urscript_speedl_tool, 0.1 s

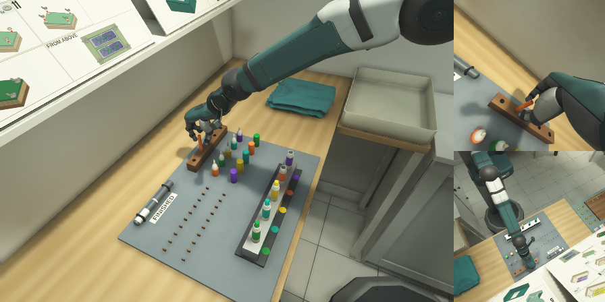R -97 496 583, -3 100 2, -86 -3 52, 11, tips 15 28 124, 15 66 125, 7 44 74. Camera 1383, -3 68 73, 100 4 0

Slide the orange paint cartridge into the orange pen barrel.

speedl(in_tool([0.000, 0.000, 0.000, 0.00, 0.00, 0.00]), a=5)
rq_move(243)
set_thumb([0.000, 0.000, 0.000])
set_index([0.000, 0.000, 0.000])
set_middle([0.000, 0.000, 0.000])
